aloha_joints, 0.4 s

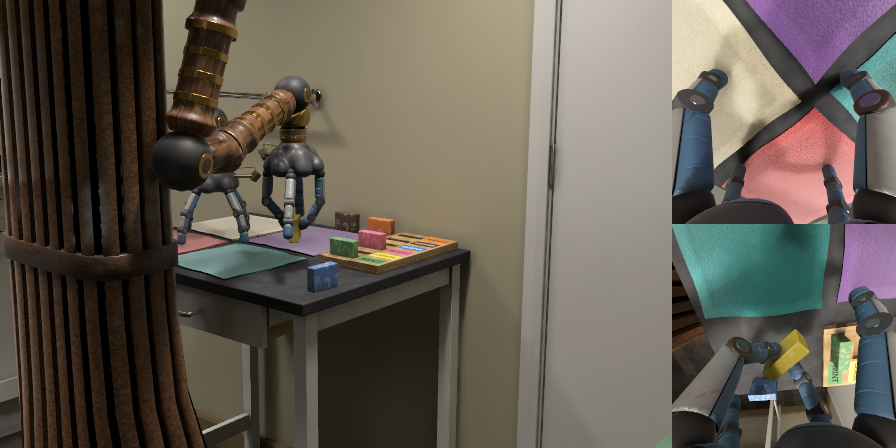R joints 2 -24 -19 132 -8 -109 66, 331 -124 931, 0 0 -100, 60 -80 0, 16, tips 0 -18 178, 120 0 175, 0 17 178, -123 0 174. L joints 6 -14 -3 113 -1 -100 87, 428 253 843, 0 0 -100, 0 -100 0, 195, tips 0 110 179, 110 0 179, 0 -110 179, -110 0 179. Torso joints 565. Base. Camera -1085 -1470 1327, 74 64 -20, 65 -76 0
[0.099, -0.241, -0.052, 1.977, -0.012, -1.737, 1.520, 1.00, 0.000, 0.110, 0.179, 0.110, 0.000, 0.179, 0.000, -0.110, 0.179, -0.110, 0.000, 0.179, 0.033, -0.411, -0.337, 2.299, -0.142, -1.902, 1.152, 0.08, 0.000, -0.018, 0.178, 0.120, 0.000, 0.175, 0.000, 0.017, 0.178, -0.123, 0.000, 0.174, 0.565, 0.000, 0.000, 0.000]

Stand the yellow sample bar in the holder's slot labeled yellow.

[0.099, -0.241, -0.052, 1.977, -0.011, -1.737, 1.520, 1.00, 0.000, 0.110, 0.179, 0.110, 0.000, 0.179, 0.000, -0.110, 0.179, -0.110, 0.000, 0.179, 0.008, -0.309, -0.292, 2.280, -0.102, -1.981, 0.951, 0.01, 0.000, -0.004, 0.170, 0.116, 0.000, 0.177, 0.000, -0.002, 0.166, -0.119, 0.000, 0.176, 0.565, 0.000, 0.000, 0.000]
